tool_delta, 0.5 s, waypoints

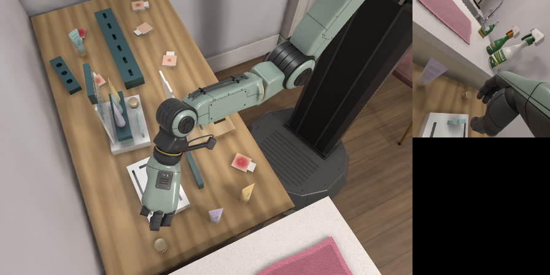R -116 810 245, -29 96 -2, -5 -4 -100, 45, tips 19 24 149, 31 88 150, 8 88 150, -13 48 80. Base. Camera 934, 0 88 48, 100 0 0

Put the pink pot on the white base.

R503530511512519561501t500499500i500500500m500500500r499500500
